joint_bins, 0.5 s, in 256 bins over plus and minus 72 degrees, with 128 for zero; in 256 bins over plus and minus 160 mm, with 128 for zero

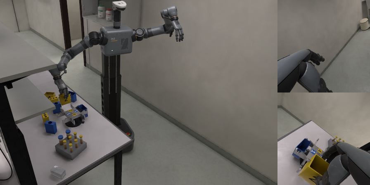R joints -30 47 34 107 75 -67 -33, 359 -581 213, -1 0 -100, 97 23 -1, 41, tips 17 17 123, 26 74 124, 6 75 125, -14 43 56. L joints 54 93 -9 114 93 -96 39, 506 336 658, 0 0 -100, -100 0 0, 96, tips 17 13 122, 29 -106 123, 6 -107 125, -18 -107 121. Torso joints 916. Base. Camera 1995 -778 1238, -75 41 -53, 44 89 6

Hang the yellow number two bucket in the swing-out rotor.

134 131 122 123 128 128 125 71 128 128 128 128 128 128 128 128 128 128 128 128 129 127 127 128 128 128 128 255 128 128 128 128 128 128 128 128 128 128 128 128 128 128 128 128
